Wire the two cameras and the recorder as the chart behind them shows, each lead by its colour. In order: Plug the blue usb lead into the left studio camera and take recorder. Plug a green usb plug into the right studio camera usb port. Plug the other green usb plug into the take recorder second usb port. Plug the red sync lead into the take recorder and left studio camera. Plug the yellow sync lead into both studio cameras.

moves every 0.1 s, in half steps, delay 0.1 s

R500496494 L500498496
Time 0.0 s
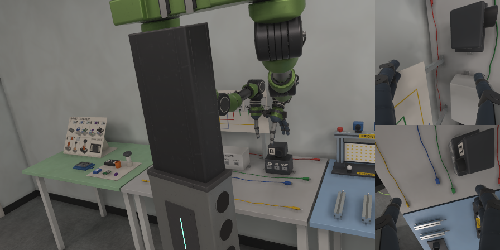C517 R595641617500600500567500575126t500425646i512574647m488574647e583561549 L587641665532588536441548435126t500575645i512426647m488426647e521583592

hold
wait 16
R500498492t500501500i500499500m500499500 L498498496t500499500i500501500m500501500
R511506486502502500500t500509500i500491500m500491500 L497506486500502502500t500491500i500509500m500509500
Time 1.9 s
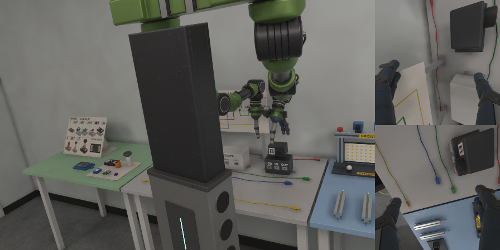C517 R595641617500600500567500575126t500425646i512574647m488574647e584561549 L587641665532588536441548435126t500575645i512426647m488426647e521583592

R527516479502504500500t500512500i500488500m500488500 L493516474500506502500t500488500i500512500m500512500
R553530464502506500500t500511499i500489499m500489499 L490530454500512504500t500489500i500511500m500511500
R576542453504508502500t500510499i500490499m500490499 L484540439500516506500t500489500i500511500m500511500
R592556436504508502500t500511500i500489500m500489500 L475542425502522508500t500489500i500511500m500511500
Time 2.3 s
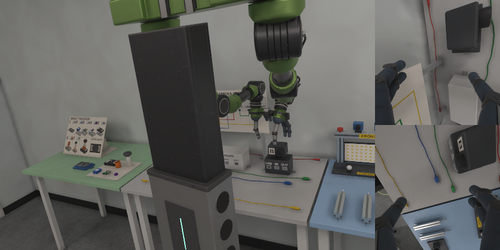C517 R598644615500600500568500574108t500437646i512562647m488562647e585563547 L586643662532588535439547436109t500564646i512438647m488438647e520585590

R601564428506508500500t500512500i500488500m500488500 L467538417506526508500t500489500i500511500m500511500
R601568420506508500500t500512500i500488499m500488499 L461524417512530508500t500489500i500511500m500511500
R597570414506506498500t500512495i500488494m500488494 L455510422514532507500t500489497i500511496m500511496
R589574409508500496500t500512489i500487488m500487488 L455502422516534507500t500489492i500511491m500511491
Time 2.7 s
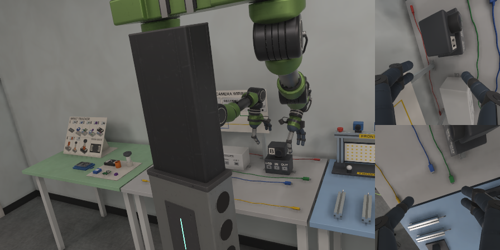C517 R615655604499600503571498570076t500453645i512546646m488546646e594570538 L581650649533588533429546448079t500548646i512453647m488453647e512595577

R577576409510492494500t500513485i500487486m500487486 L455502420516534507500t500488486i500513485m500513485
R553572420512480490500t500512489i500489490m500489490 L453508414514532507500t500488487i500511488m500511488
R526564437512468488500t500511494i500490495m500490495 L451516412512532510500t500489492i500511493m500511493
R498550452509460484500t500502499i500500499m500500499 L445526414508528512500t500501500i500499500m500499500
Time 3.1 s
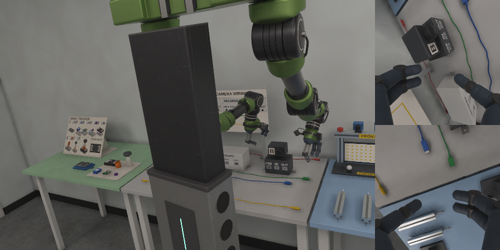C517 R626666591502600509567492573043t500469631i512529631m488529631e595581527 L574651637536587534419547465046t500533632i512469632m488469632e502602565

R478538461507454482500t500513493i500490496m500490496 L441534418505524514500t500493495i500505497m500505497
R468530459505454480500t500504498i500497499m500497499 L435540422501520516500t500498498i500505499m500505499
R464524453503454478500t500511495i500491497m500491497 L433542423499518516500i500505499m500505499
R462520445503454478500t500497503i500501502m500501502 L433542421499520516500t500497500i500502500m500502500
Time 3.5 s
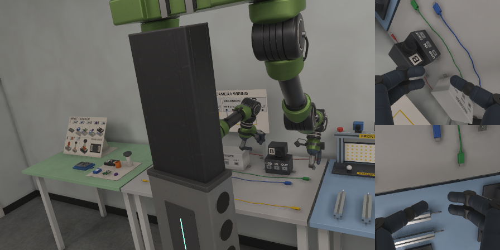C517 R624673584509599514547484587027t500478627i512523629m488523629e586591518 L565656624534589532412542478036t500528629i512475630m488475630e493606555

R460512436503454478500 L433540421501520516500t500487495i500508497m500508497
R451506424503454480500 L433536419501522516500t500498500i500502500m500502500
R445500410505454480500 L433534421501522516500t500502502i500499501m500499501
R432498397503454484500i500501500m500501500 L431532421501522516500
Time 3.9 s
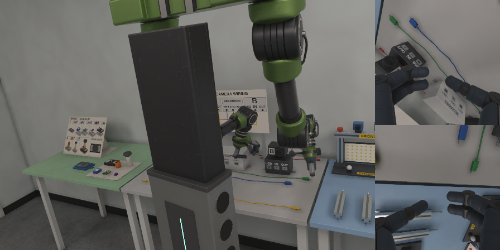C517 R618675575516597519522478595030t500476629i512523631m488523631e575601501 L554663612529591528407534488026t500522627i512479629m488479629e483607547

R424498387501456486500 L431530421499522516500
R419502381498458490500 L429528421499522516500
R419504377494462492500 L429528421499524516500
R425506373492466494500 L427524421497524516500
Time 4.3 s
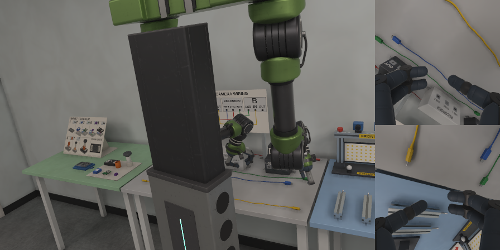C517 R606675558518596524497477597031t500475629i512524631m488524631e565607479 L543667600525594525403526499032t500525630i512477631m488477631e472607540

R431506371490468496500 L427522421497524518500
R441504366486470499500 L425518421495522520500
R449498364484472499500 L425516423495522520500
R455490364480476499500 L427512427493520520500
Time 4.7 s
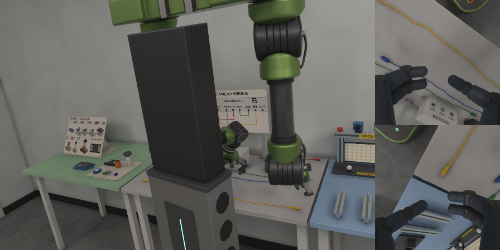C517 R595676538516596521480482596031t500475629i512524631m488524631e558606459 L532671588518596521402516511032t500525630i512476631m488476631e461605535

R461482369480478501500 L433508434493518520500
R468478391480484501500 L444502446495514518500
R475480415482488501500 L458500460495510514500
R484486449 L473500475496506510500
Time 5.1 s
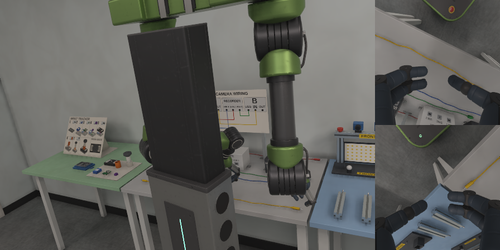C517 R589674518514598513469492595031t500475629i512524631m488524631e555603445 L521672578510598516402506520032t500525630i512476631m488476631e453603535

hold
R498496490
hold
hold
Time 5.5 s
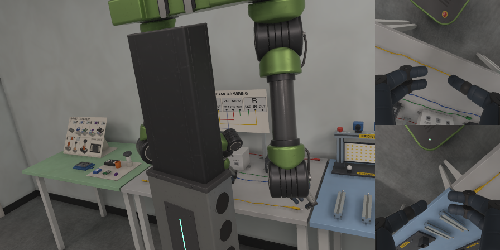C517 R588672514514599509467496594031t500475629i512524631m488524631e555603442 L519672576507599515403504522032t500525630i512476631m488476631e452603535

hold
hold
B501502501
B505509503
B510518507
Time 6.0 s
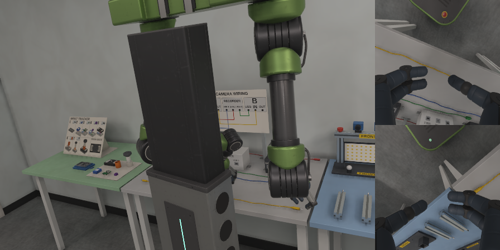C517 R587672515514599509467496594031t500475629i512524631m488524631e555603444 L518672576507599515402503522032t500525630i512476631m488476631e452603536

R498500506498500500500 B516529510
B520538514
B525546516
B528551519
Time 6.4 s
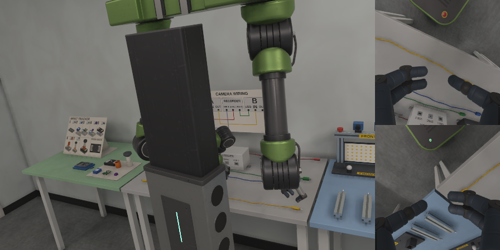C517 R580672534513599509463496593031t500475629i512524631m488524631e551603462 L509672593506599515402503518032t500525630i512476631m488476631e444603549

R498500500 B530556520
B531559521
B532561522
B532560522
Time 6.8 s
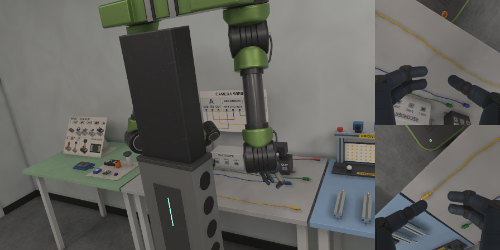C517 R568672565512599510457496590031t500475629i512524631m488524631e543603491 L493672619505599515401503512032t500525630i512476631m488476631e431603572

B531558521
B529554520
B526549518
B523542516
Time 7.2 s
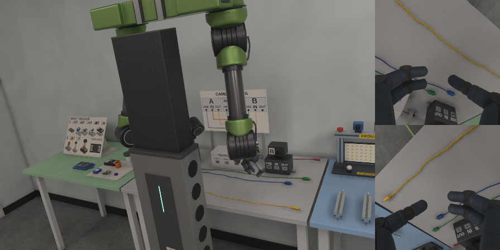C517 R554672593512599510452497588031t500475629i512524631m488524631e533603518 L476673644505599515400504506032t500525630i512476631m488476631e417603592

B519534512
B514525509
B508516506
hold
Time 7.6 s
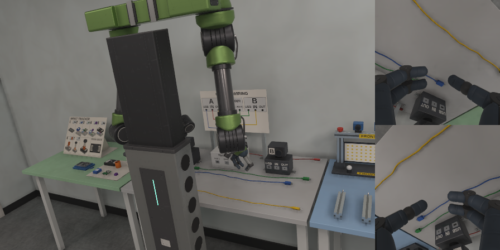C517 R546672607512599510450497586031t500475629i512524631m488524631e528603530 L467673655504599515400504503032t500525630i512476631m488476631e409603601

hold
hold
hold
hold
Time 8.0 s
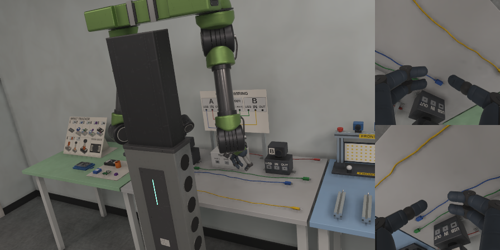C517 R547672606512599511450496586031t500475629i512524631m488524631e528603531 L467672654504599516400503503032t500525630i512476631m488476631e409603601

hold
R498500502 L498502502
R498508500e500508500 L498508500e500508500
R500516498e500516500 L500516498e500516500
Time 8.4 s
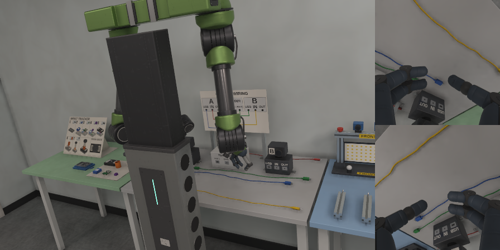C517 R546673607512599511449497586031t500475629i512524631m488524631e528603531 L467673655504599516400504503032t500525630i512476631m488476631e409603601

R500520498e500522500 L500520498e500522500
R500514498
hold
hold
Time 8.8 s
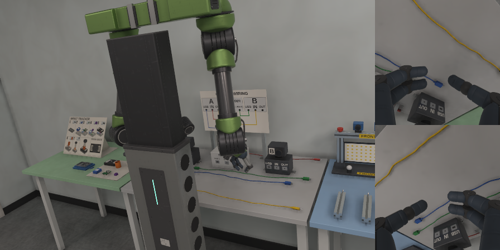C517 R546675607512599511449496586031t500475629i512524631m488524631e528606531 L467675654504599516400503503032t500525630i512476631m488476631e409606601

hold
R518506501500508500500 L503506514502492498500
R538512505500516498500 L507512530502484498500
R562518506500528498500 L510522552504472496500
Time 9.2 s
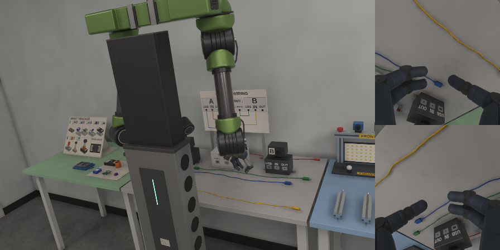C517 R548676607512599510452497588031t500475629i512524631m488524631e527606532 L467676656504599516400504500032t500525630i512476631m488476631e411606601

R580524507498538498500 L511528566504462496500
R592528506498544498500 L509532576504456498500
R596528504496546496500 L507534580504452498500
R598528504496546496500 L505534580504452500500
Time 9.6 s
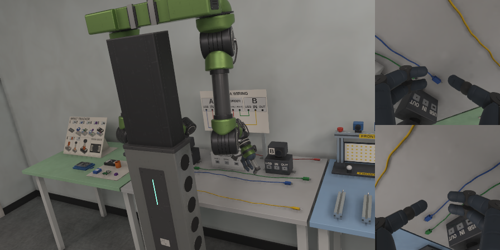C517 R561680608515599507472498596031t500475629i512524631m488524631e523608540 L469681667502598519402506479032t500525630i512476631m488476631e421609605

R600528504496548496500 L503534578504452500500
R600528504496548496500 L499532574504450500500
R602528506496548496500 L497532572502450500500
R602530506496548496500 L495532568502450502500
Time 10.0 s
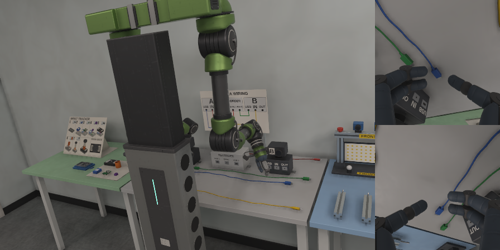C517 R577685608517599500497500600031t500475629i512524631m488524631e525610553 L469686679497598520412507454032t500525630i512476631m488476631e431610613

R602530506496548496500 L495530566500452502500
R598528504496548496500 L492528562500452502500
R594526504496544496500 L490526556498454504500
R580522503496538496500 L490520544498462504500
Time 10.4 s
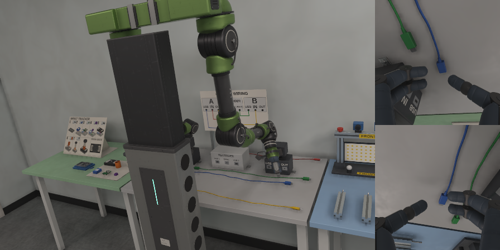C517 R593690609517598493523502597031t500475629i512524631m488524631e534610566 L468691689491598518426505433032t500525630i512476631m488476631e439610623

R562516502498530496500 L491514532498470502500
R538508501 L495508518
R520504499500510498500 L496504508500490500500
hold
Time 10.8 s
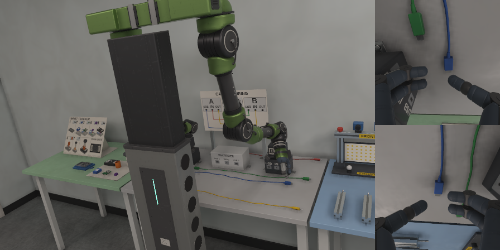C517 R601692610518598490535503594031t500475629i512524631m488524631e541609572 L467693693487598516436504424032t500525630i512476631m488476631e442609629

hold
hold
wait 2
R498498498
L500498496
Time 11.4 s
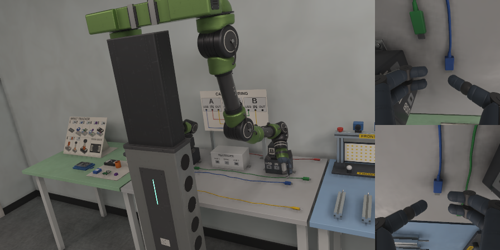C517 R601692610518598490536503593031t500475629i512524631m488524631e541608573 L467693694487598516436504423032t500525630i512476631m488476631e442609629

hold
hold
R498498498
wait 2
R492514502500502500500 L498512488496500502500
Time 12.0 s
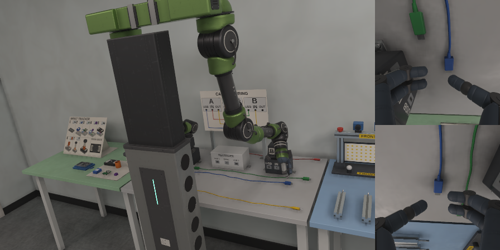C517 R601692609518598490536503593031t500475629i512524631m488524631e541609573 L467693693487598516436504423032t500525630i512476631m488476631e442609629

R486530507 L497524478492498506500
R484540509500504500500 L497534470488496508500
R484542509 L497536470488496508500
R490538506 L497532476
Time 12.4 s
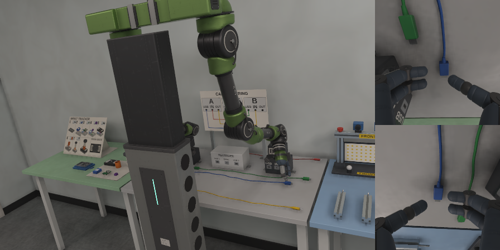C517 R599697611518598489537503593031t500475629i512524631m488524631e543608575 L467698690483598511437498422032t500525630i512476631m488476631e444608631

R492532502 L497530482494498504500
R496530500 L498528488
R496526498 L498526494
R498518500
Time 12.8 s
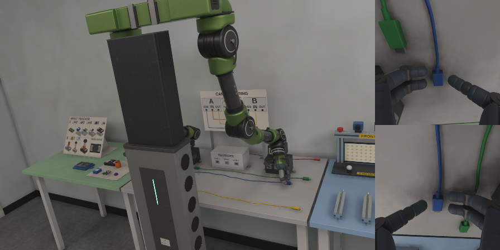C517 R599702611518598489538503593031t500475629i512524631m488524631e544608576 L467702687481598508438495422032t500525630i512476631m488476631e445608633

hold
L498506498
hold
Ri500502502 Li500498502
Li500497503
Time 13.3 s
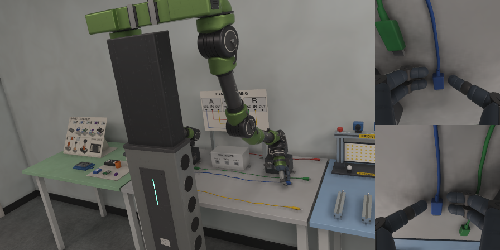C517 R599703611518598490538503593031t500475629i512522629m488524631e545607577 L467703688482598508438495422031t500525630i512478629m488476631e446608634

R498502496500500500500t500504500i500498502m500496500 Lt500496500i500502502m500504500
Rt500505500i500497502m500495500 Lt500495500i500503502m500505500
Rt500505500i500497502m500495500 Lt500495500i500503502m500505500
Rt500505500i500496501m500495500 Lt500495500i500503502m500505500
Rt500505500i500496501m500495500 Lt500495500i500503502m500505500
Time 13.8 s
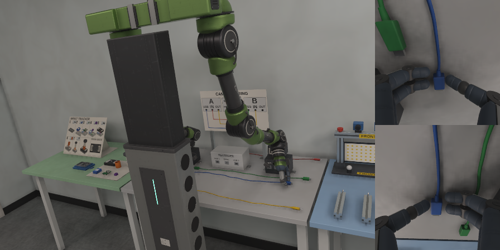C517 R599703612518598490538502593020t500481629i512519629m488518631e545607577 L467703688482598508438495422021t500520630i512481629m488482631e446608634

Rt500505500i500496501m500495500 Lt500495500i500503502m500505500
Rt500505500i500497501m500495500 Lt500495500i500503502m500505500
Rt500499500i500497501m500500499 Lt500500499i500503502m500501500
Ri500496501m500500499 Li500504501m500500499
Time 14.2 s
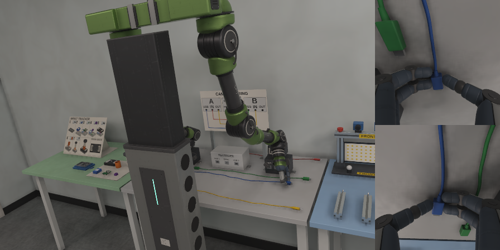C517 R599703611518598490538503593013t500485629i512515629m488515631e545607577 L467703688482598508438495422014t500516630i512485630m488485631e446608634

Rt500501500i500501501m500499499 Li500504501
Rt500510495i500497499m500492497 Li500504501
Rt500518488i500491495m500486493
Rt500522483i500485491m500481489 Lt500496498i500501500m500503499
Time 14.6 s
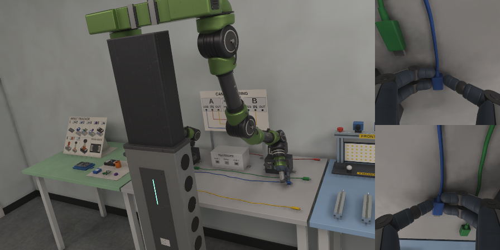C517 R599703611518598490538503593010t500487628i512513629m488515630e545607577 L467703688482598508438495422013t500517629i512489629m488485630e446608634

Lt500487492i500506497m500510495
Rt500518486i500485492 Lt500480485i500512493m500516491
Rt500518487 Lt500480485i500515492m500517490
hold
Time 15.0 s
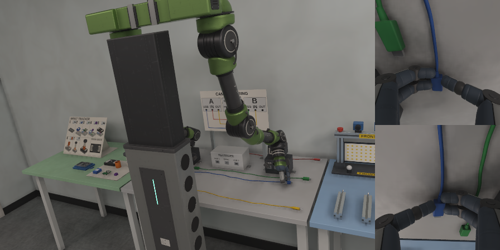C517 R599703611518598490538503593008t500489626i512513628m488515630e545607577 L467703688482598508438495422008t500513626i512489628m488486630e446608634

Lt500483488
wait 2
R498492498 L498492498
R496480496 L498482496
R492468490 L500472494502502498500
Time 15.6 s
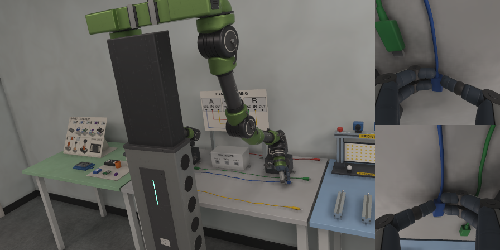C517 R599703611518598490538503593008t500489626i512513628m488516631e544608576 L467703688481598508438495422008t500513625i512489628m488485630e446608633

R483456485t500515490i500488494m500483491 L502464492506502496500t500485491i500512494m500516492
R471444477502498500500t500512493i500490496m500486493 L506454492512506490500t500488493i500510495m500513493
R461432475504492498500 L510442492517512485500
R458426490510482496500i500490495m500485492 L506432498519522483500
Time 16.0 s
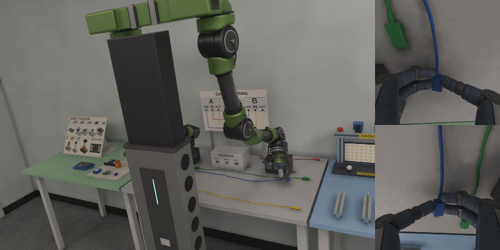C517 R596696609518598490537502593009t500489626i512513629m488516631e538609570 L467697687485598512436499423009t500513626i512489629m488485631e441609627

R456424510514470493500t500515491i500488494m500483491 L500426506519530485500
R455426528516462493500t500516488i500487492m500482489 L492424510516538487500
R453426538516456493500t500518486i500485491m500480488 L486422513512542492500t500488493
R448428544514454495500t500518487 L480424511508544496500
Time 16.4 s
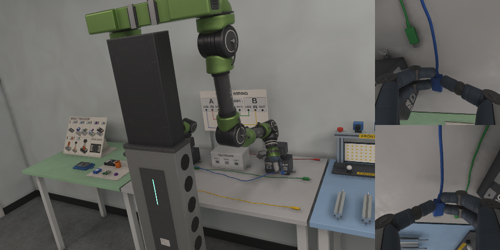C517 R589685611522598500523495597008t500489626i512513629m488516631e529610560 L468686688496597523425512435009t500513626i512489629m488485631e435610617

R442430546514452495500t500517488i500486492m500481489 L474426505506546500500
R432434549514450497500t500515490i500488493m500483490 L464430495502546504500t500487492i500511494m500515492
R422440551514450497500t500513492i500489495m500484492 L457434486498544506500t500488493i500510494m500514492
R410446553512450500500t500515490i500488493m500482490 L451440476494544508500
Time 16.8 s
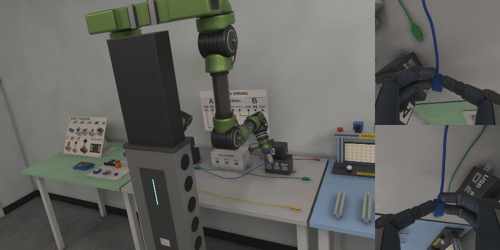C517 R580674619522597513497487599008t500489626i512513629m488516631e525610553 L464675689502597525412514455009t500513626i512489629m488485631e430610610

R398454558512452500500t500517488i500486492m500481489 L445444468488542508500t500486491i500512493m500515491
R386462560512452502500t500518487i500485491m500480488 L440450460484542509500t500488493i500510494m500514492
R380468563512452502500 L440454458484542509500i500510495m500514493
R374472561512452504500 L445460464486542505500
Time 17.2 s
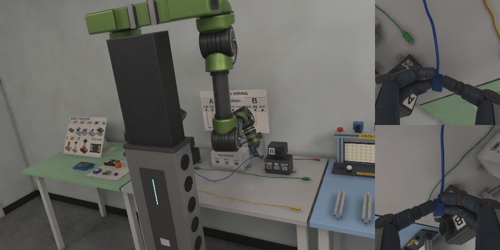C517 R565667629518595524471482594008t500489626i512513629m488516631e526609548 L456666684504598519403508476009t500513626i512489629m488485631e426609603

R372474561512454504500 L453466474490544500500
R370474559510454506500 L459472486494544498500
R370474557510454506500 L468478495498546496500
R370474555508454506500 L472484501500546494500
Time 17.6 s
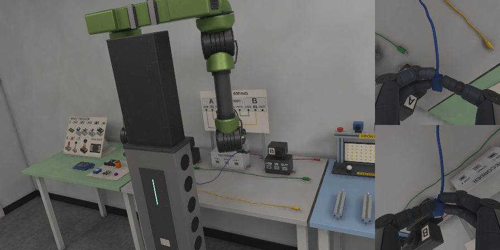C517 R545662639510594533449476583008t500489626i512513629m488516631e529610549 L448661680507599512400507499009t500513626i512489629m488485631e424607595

R368476553508452504500 L474490507500546494500
R370484549504452504500 L478498513500544494500
R374498543498452502500 L483510519500544494500
R393520534488456498500 L493536532500544492500
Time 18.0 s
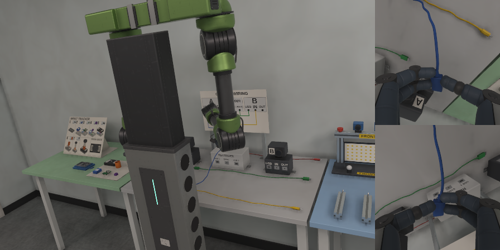C517 R524659647499593537430473566008t500489626i512513629m488516631e530610555 L445660682513599509403511523009t500513626i512489629m488485631e425606591

R417546527478458495500 L504560546500542492500
R447572528474464493500 L514584557500538494500
R471592535476468493500t500515490i500488493m500482490 L522598563500536494500t500486491i500512493m500516491
R486604551484468497500t500513491i500489494m500484491 L527604567502534494500t500484490i500514492m500517490
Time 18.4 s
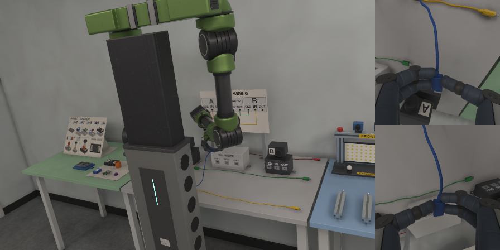C517 R511667652495596526417481552008t500489626i512513629m488516631e527610566 L445669689518598505411514544009t500513626i512489629m488485631e429608596

R493606566492468500500t500515490i500488493m500482490 L527602565502530494500t500482488i500515491m500519489
R497598572498472502500t500517488i500486492m500481489 L524590559502524496500
R503586570502476502500t500518487i500485491m500480488 L524574551502518498500
R508570560504484502500 L522560545502512498500
